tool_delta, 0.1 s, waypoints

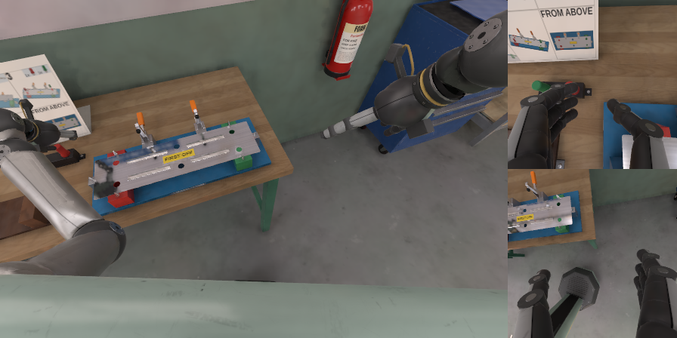R 218 340 322, -22 90 37, 94 10 32, 126, tips 0 -75 145, 23 74 147, 0 74 147, -23 74 147. L -634 560 477, -26 82 52, 94 9 32, 44, tips 0 32 145, 23 -30 146, 0 -30 146, -23 -30 146. Base. Camera 705, 0 84 54, 100 0 0

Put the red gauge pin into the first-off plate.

R500500500 L502465528497489494501t500499500i500500500m500501500r500500500 B500500500
